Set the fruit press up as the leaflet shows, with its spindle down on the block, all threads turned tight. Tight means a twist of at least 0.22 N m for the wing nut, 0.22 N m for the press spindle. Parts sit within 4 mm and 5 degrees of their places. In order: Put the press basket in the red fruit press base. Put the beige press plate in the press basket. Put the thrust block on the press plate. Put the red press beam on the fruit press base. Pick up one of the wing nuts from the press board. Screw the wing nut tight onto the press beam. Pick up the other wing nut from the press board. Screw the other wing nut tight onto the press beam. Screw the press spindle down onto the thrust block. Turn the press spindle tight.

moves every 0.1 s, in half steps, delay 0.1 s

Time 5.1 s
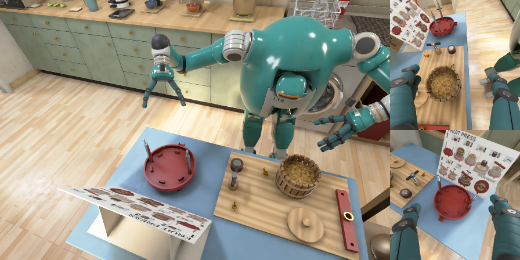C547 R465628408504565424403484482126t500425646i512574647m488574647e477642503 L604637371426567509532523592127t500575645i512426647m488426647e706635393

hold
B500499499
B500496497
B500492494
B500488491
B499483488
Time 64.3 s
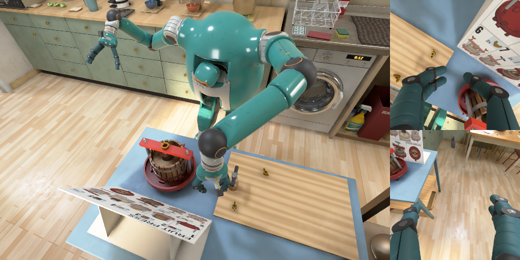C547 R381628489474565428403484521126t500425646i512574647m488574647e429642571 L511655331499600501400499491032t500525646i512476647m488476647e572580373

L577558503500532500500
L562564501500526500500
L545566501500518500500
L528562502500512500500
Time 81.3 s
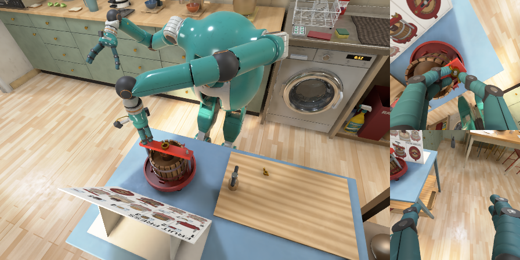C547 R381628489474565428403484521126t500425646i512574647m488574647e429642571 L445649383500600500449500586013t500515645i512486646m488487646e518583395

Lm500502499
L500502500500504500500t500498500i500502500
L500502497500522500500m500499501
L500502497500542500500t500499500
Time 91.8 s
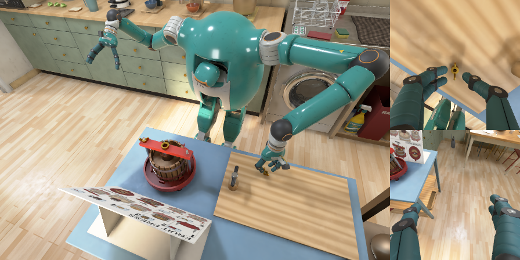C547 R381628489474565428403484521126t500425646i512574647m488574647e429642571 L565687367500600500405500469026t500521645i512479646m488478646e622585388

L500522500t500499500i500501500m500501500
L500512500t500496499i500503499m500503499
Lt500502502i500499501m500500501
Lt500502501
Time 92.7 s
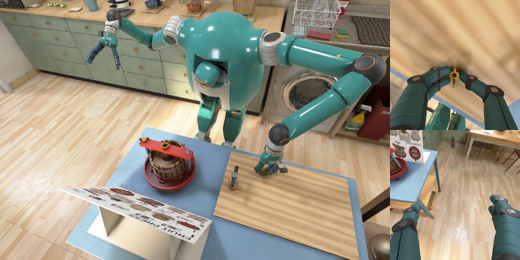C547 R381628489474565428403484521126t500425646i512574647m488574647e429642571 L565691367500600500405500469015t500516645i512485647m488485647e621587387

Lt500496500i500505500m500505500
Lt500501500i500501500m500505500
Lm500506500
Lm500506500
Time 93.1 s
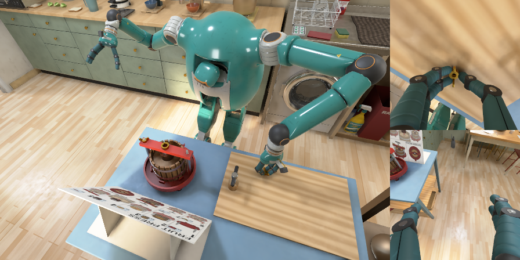C547 R381628489474565428403484521126t500425646i512574647m488574647e429642571 L566691367500600500405500469011t500515646i512486647m488489647e621587387

Lt500499499i500501499m500502499
Lt500494498i500505498m500505497
Lt500489496i500508497m500508496
Lt500487495i500511496m500509496
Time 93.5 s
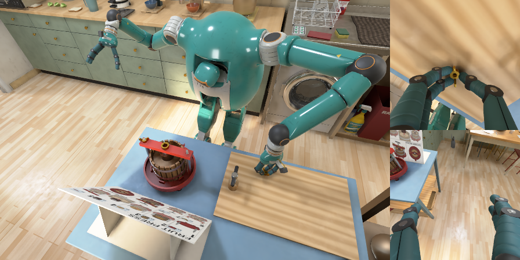C547 R381628489474565428403484521126t500425646i512574647m488574647e429642571 L565691367500600500405500469009t500515645i512487646m488492646e621587387

hold
hold
L500478500
L500454500
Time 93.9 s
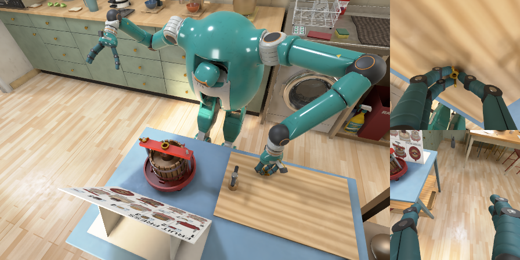C547 R381628489474565428403484521126t500425646i512574647m488574647e429642571 L565691367500600500405500469007t500513645i512488646m488493646e621587387

L496432499500498500500
L493418499
L484406499500496500500e512466519
L476400499500492500500
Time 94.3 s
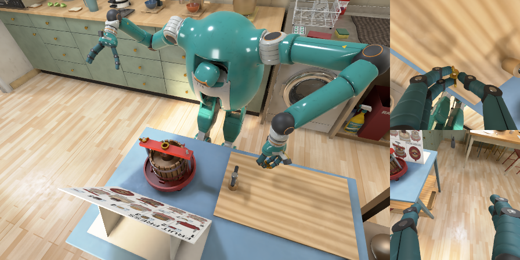C547 R381628489474565428403484521126t500425646i512574647m488574647e429642571 L564672367500600500405500468007t500513645i512488646m488493646e626580392

L462400500501486499500
L450408500501482499500
L432418499500476500500
L418432500500472500500e439472465
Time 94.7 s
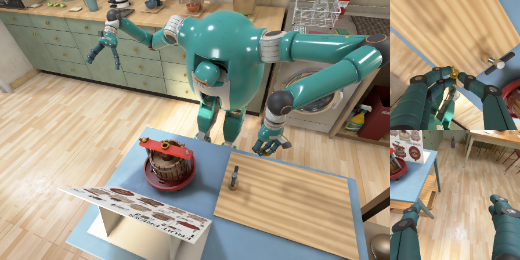C547 R381628489474565428403484521126t500425646i512574647m488574647e430642571 L555653367500600500410500457007t500513645i512488646m488493646e624576392

L405446502501468499500
L398458501501464499500
L394468502500464500500
L395474504500462500500
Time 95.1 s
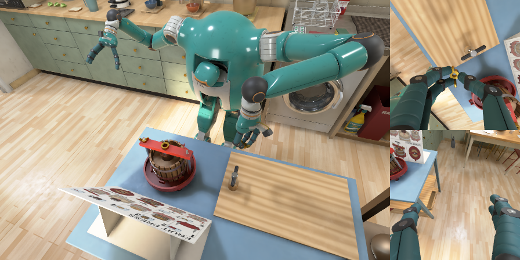C547 R381628489474565428403484521126t500425646i512574647m488574647e429642571 L534642367500600500423500436007t500513645i512488646m488493646e608570384

L395478504499462499500i500511496m500506497e402478476
L394482502497464500500e398478484
L394488502499464501500
L398490501499464501500
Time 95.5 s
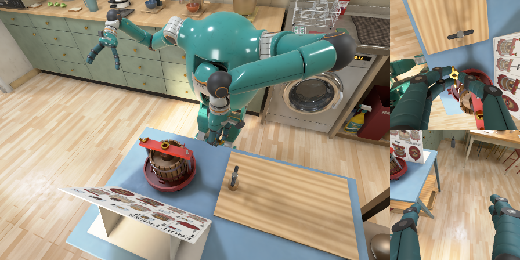C547 R381628489474565428403484521126t500425646i512574647m488574647e429642571 L511638368501600500443500417006t500513645i512488646m488493646e586567378

L408500502500466500500
L417502501500470500500
L429506502499476501500
L441512502499480501500
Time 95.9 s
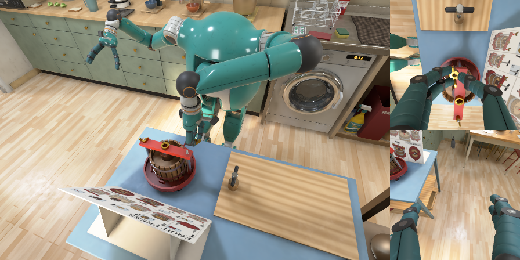C547 R381628489474565428403484521126t500425646i512574647m488574647e429642571 L491637369501600501465501406006t500513645i512488646m488493646e566567378

L460518501499486501500
L477520501500492500500
L490514499500496500500
hold
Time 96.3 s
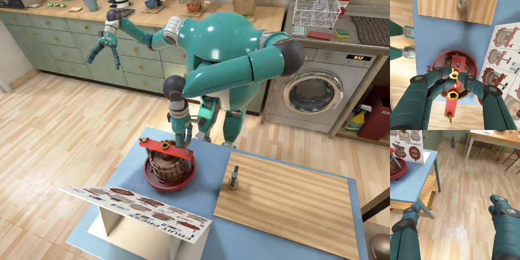C547 R381628489474565428403484521126t500425646i512574647m488574647e429642571 L484641369501600500474501403006t500513645i512488646m488493646e556569378

L500500500499500501500
Lm500505498
hold
hold
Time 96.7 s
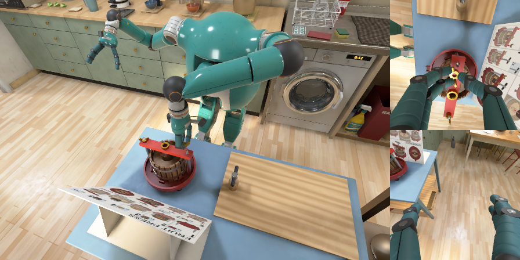C547 R381628489474565428403484521126t500425646i512574647m488574647e429642571 L483641369500600500475500403007t500513645i512488646m488493646e556569378

L507508493
L511516488
L510524490
L504524496
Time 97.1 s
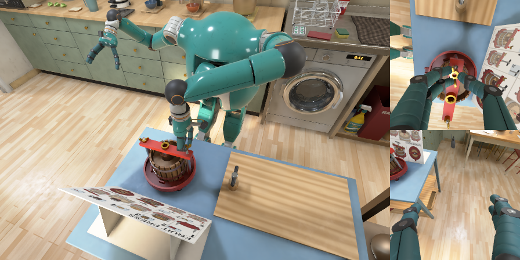C547 R381628489474565428403484521126t500425646i512574647m488574647e429642571 L485643367500600500475500403007t500513645i512488646m488493646e557570378

L501524499
L500518500
L500510500
hold
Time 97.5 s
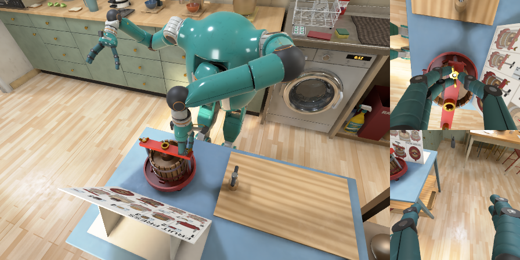C547 R381628489474565428403484521126t500425646i512574647m488574647e429642571 L485648367500600500475500403006t500513645i512488646m488493646e557573377

hold
hold
L500500503501528499500e496498502
L500500503501558499500
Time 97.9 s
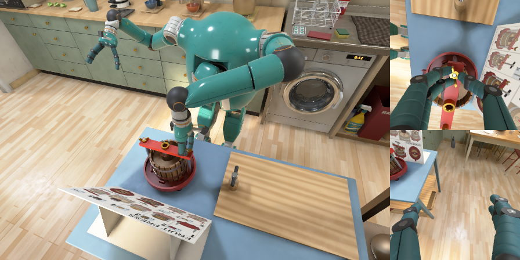C547 R381628489474565428403484521126t500425646i512574647m488574647e429642571 L485648367500600500467500406006t500514645i512488646m488493646e557573377

L500498503500584500500t500488495i500511495m500504499
L500498503501600501500
L500500503501608501500
L500500503500606500500
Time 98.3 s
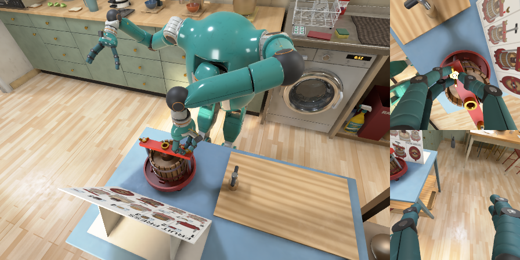C547 R381628489474565428403484521126t500425646i512574647m488574647e429642571 L485648367500600500414500450006t500513645i512488646m488493646e558576376

L500500503500590500500
L500500503503568500500t500491496i500509496m500503499e500504500
L500500500501536501500t500497499i500503499m500501500
L500500500500512500500t500501500i500499500m500499500
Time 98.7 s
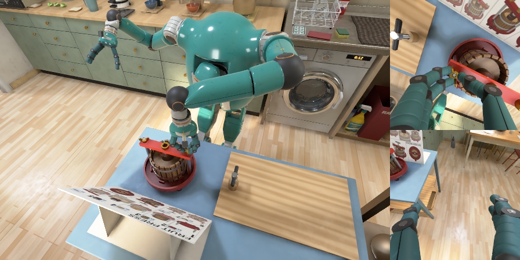C547 R381628489474565428403484521126t500425646i512574647m488574647e429642571 L485648367501600500400501498007t500513645i512487646m488493647e558577375

Lt500503500i500499500m500498500
L500500500i500498500m500497500
Lm500498500
Lt500499500m500498500
hold
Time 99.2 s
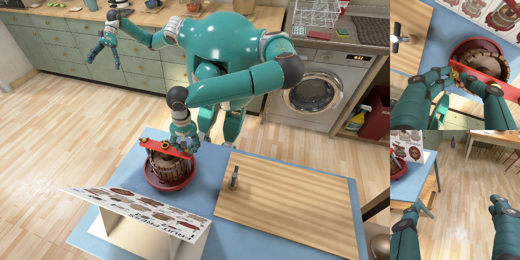C547 R381628489474565428403484521126t500425646i512574647m488574647e429642571 L485648367501600500400501499012t500516645i512484647m488490646e558577375

hold
L510492515500498500500t500505500i500495500m500490500
L525486529500496503500t500504500i500497500m500492500
L540490524500494503500t500509500i500493500m500489500
L551498512500494500500t500507500
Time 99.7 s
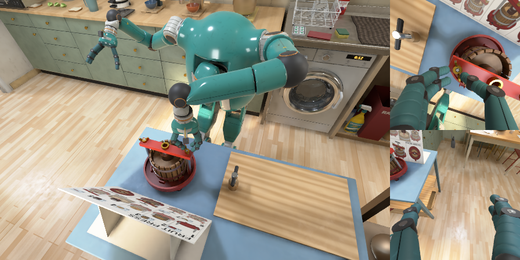C547 R381628489474565428403484521126t500425646i512574647m488574647e429642571 L487647370500600500400500497021t500520645i512481647m488484646e561576375

L546500489501494499500t500504500m500495500
L531500466501494499500
L508502453501494499500
L484502452500494500500t500497499
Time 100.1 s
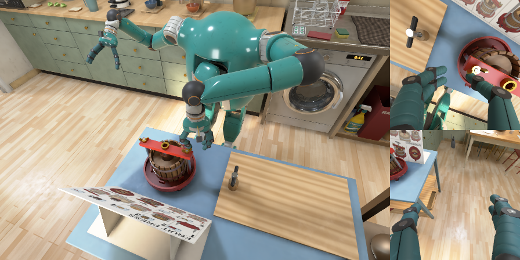C547 R381628489474565428403484521126t500425646i512574647m488574647e429642571 L496646369500600500400500493036t500529646i512477647m488477646e570575374

L465502467499494499500t500497499
L452502490499494499500
L452500516499494501500t500502501
L463500537499494501500
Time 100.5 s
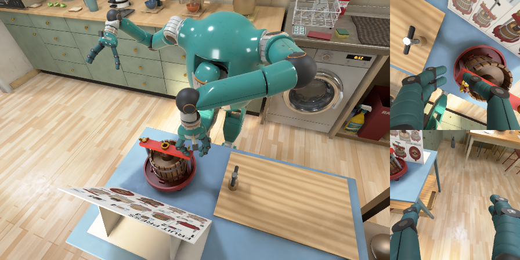C547 R381628488474565428403484521126t500425646i512574647m488574647e429642571 L491647363501600500401501489030t500523644i512476647m488476646e563577374

L489500547500496500500t500503501
L513500548500496500500t500503501
L534500531500494500500e533482500
L546500510500494500500t500499500
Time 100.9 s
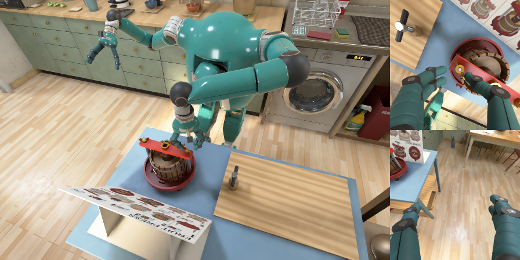C547 R381628489474565428403484521126t500425646i512574647m488574647e429642571 L488647371500600500401500485034t500527646i512476647m488476646e562576375

L545500484500494500500t500497500
L531502466501494499500
L508502456501494499500t500495499
L486500451500494500500t500495499
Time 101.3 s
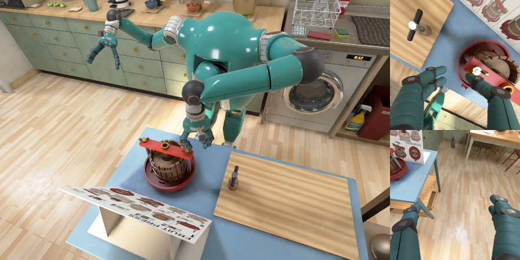C547 R381628489474565428403484521126t500425646i512574647m488574647e429642571 L496647369500600500402500480034t500527646i512476647m488476646e569575375

L463500466500494500500
L451502488500494500500t500501500
L455502516499494501500t500503501
L466502537499494501500t500505501
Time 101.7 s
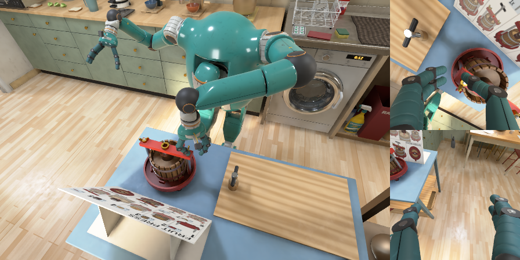C547 R381628489474565428403484521126t500425646i512574647m488574647e429642571 L491647363500600500403500476027t500520644i512476647m488476646e563576375

L489500547500496500500t500505501
L512500549500496500500t500505501
L534500531500494500500
L547500511500494500500
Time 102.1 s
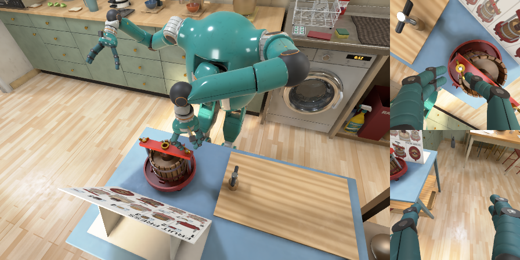C547 R381628489474565428403484521126t500425646i512574647m488574647e429642571 L487647372500600500404500473034t500527646i512476647m488476646e561575375

L543500486501494499500t500497499
L533502468501496499500e527498498
L511502453500494500500t500495499e507500498
L488500451500494500500t500496499
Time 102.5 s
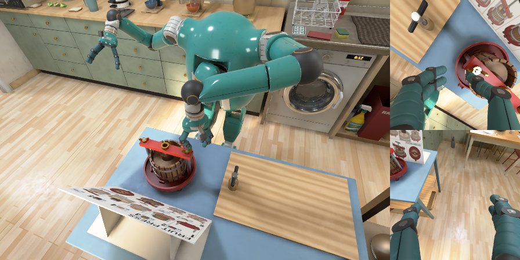C547 R381628489474565428403484521126t500425646i512574647m488574647e429642571 L496647371500600500405500469035t500528646i512476647m488476646e569574375

L466500466499494499500
L451502488500494500500
L452502513500494500500t500503501
L464500535500494500500t500504502
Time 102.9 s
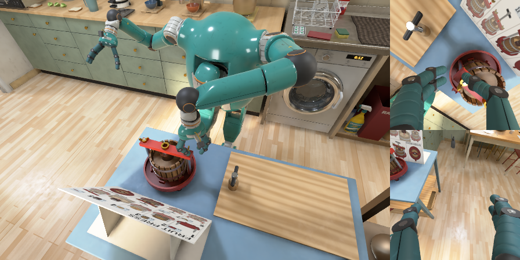C547 R381628489474565428403484521126t500425646i512574647m488574647e429642571 L491647364500600500406500465028t500521644i512476647m488476646e563576375

L487498546499494501500t500504502
L512500549499494501500t500503501
L534500534500496500500
L544500514501496499500
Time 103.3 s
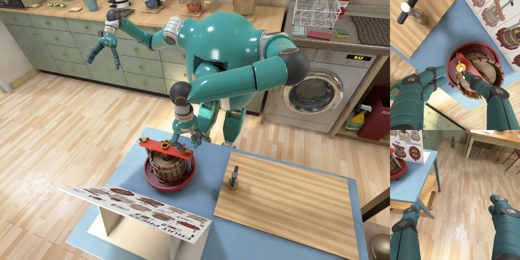C547 R381628489474565428403484521126t500425646i512574647m488574647e429642571 L488647374499600500408499460035t500528646i512476647m488476646e563574375

L543500489501494499500
L536502468500494500500t500496499
L513502454500494500500
L491502451499494499500t500496499
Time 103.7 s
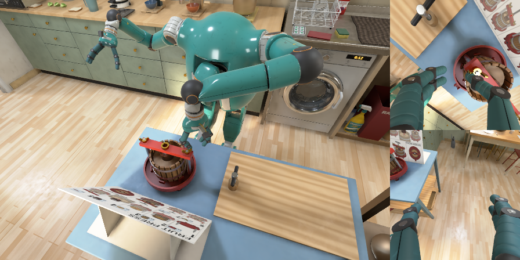C547 R381628489474565428403484521126t500425646i512574647m488574647e429642571 L495647372499600500410499457035t500528646i512476647m488476646e569574375

L468502467500494500500
L454502490500494500500
L459502514500494500500e458496507
L470500529500494500500t500498501i500504500m500504500
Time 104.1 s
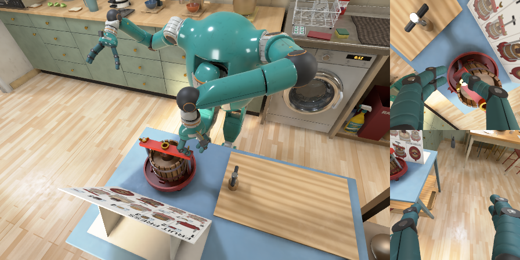C547 R381628489474565428403484521126t500425646i512574647m488574647e429642571 L490648366500600500412500453028t500521645i512476647m488476646e562575375

L477502519t500502501i500505500m500505500
L480506506i500505500
L489504498i500505500m500505500
Li500505500m500505500
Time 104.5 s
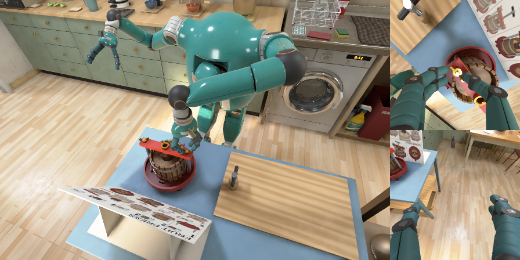C547 R381628489474565428403484521126t500425646i512574647m488574647e429642571 L485648369500600500413500451026t500523646i512481647m488480646e558575376

L500500500t500492498i500504499m500504499
Lt500496500i500502500m500502500
Lt500495500
L500500500500504500500t500497499i500503499m500502499
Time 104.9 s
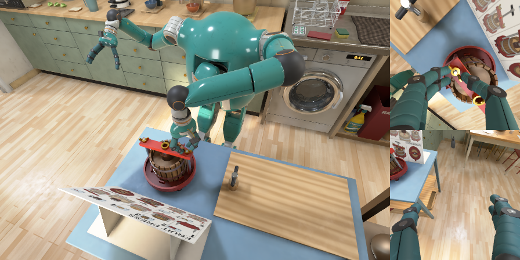C547 R381628489474565428403484521126t500425646i512574647m488574647e429642571 L485648368500600500413500451018t500520645i512484647m488485646e558575376

L503500500500522500500t500493497i500506498m500505498
L503500500500544500500i500507497m500505498
L503500500500558500500t500494498i500507498m500504499
L504500501500566500500
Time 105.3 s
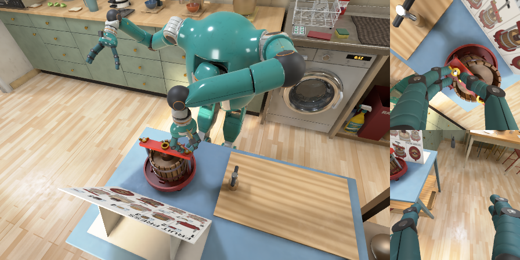C547 R381628489474565428403484521126t500425646i512574647m488574647e429642571 L485648368500600500406500466013t500517644i512486646m488489645e558576375

L504500501500570500500
L503500500500568500500t500494498i500507498m500502500
L503500500500562500500t500493498
L503500500500554500500i500509497
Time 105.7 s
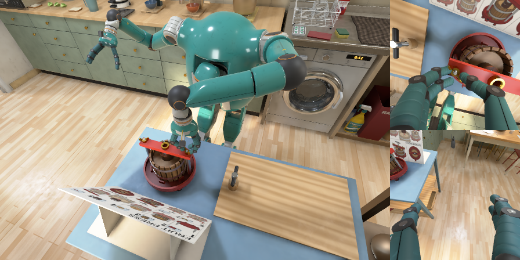C547 R381628489474565428403484521126t500425646i512574647m488574647e429642571 L486648368500600500401500516012t500517644i512485647m488491644e559578375

L503500500501540501500m500502499
L503500500501528501500t500492497
L500500500500516500500t500493497i500508497m500500499
Lt500494498m500499501
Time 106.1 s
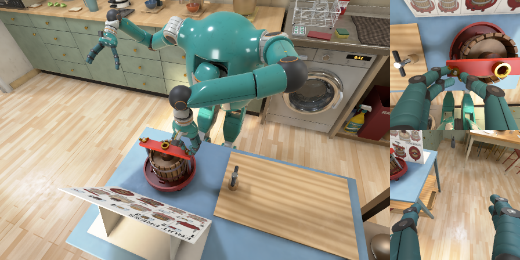C547 R381628489474565428403484521126t500425646i512574647m488574647e429642571 L486648368500600500411500546012t500517645i512485647m488493644e560580374

Li500508497m500498501
hold
L500500500500500500500t500496499i500506498
L500500500500486500500t500498500i500502500m500501500e500492503
L500500500500474500500t500501500i500499500m500500499
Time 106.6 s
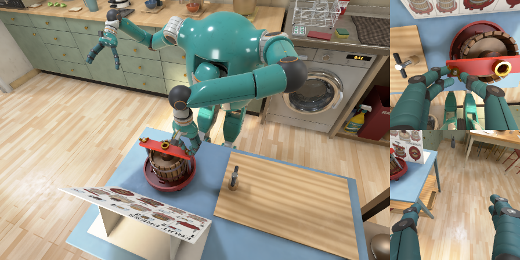C547 R381628489474565428403484521126t500425646i512574647m488574647e429642571 L486648368500600500411500546013t500518645i512484647m488492644e560580374

L500502500500482500500t500502500i500497500m500498500
Lt500503500m500497500
L501500501
Lt500501500i500498500m500494501
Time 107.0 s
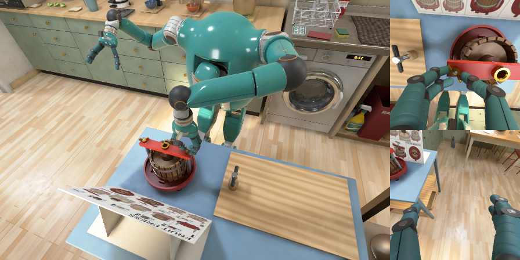C547 R381628489474565428403484521126t500425646i512574647m488574647e429642571 L486649368500600500406500535017t500520645i512482647m488490644e560579375

L500496500m500493502
L500480500m500493502
L501462499t500503500i500496499m500492501
L504460498497500503500t500510500i500490500m500488501
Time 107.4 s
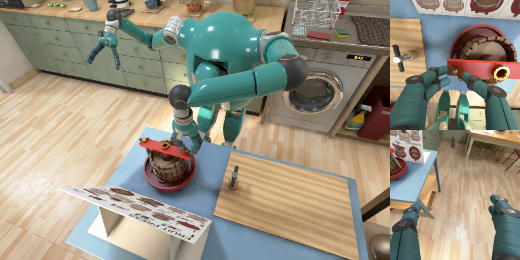C547 R381628489474565428403484521126t500425646i512574647m488574647e429642571 L486646368500600500406500535022t500520645i512481647m488483646e560577375

L508468497493498504500i500491500
L517478494488498508500t500506500m500493500
L525484493483500512500
L534492490479500516500
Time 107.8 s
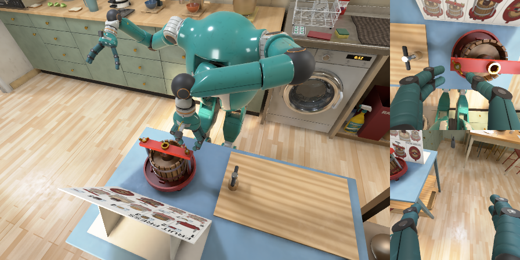C547 R381628489474565428403484521126t500425646i512574647m488574647e429642571 L489639367495600493406498534041t500530645i512472647m488472647e568573375

L538498489475500518500
L541500489474500519500
L543502489474500519500
L546506489477500516500e573496510
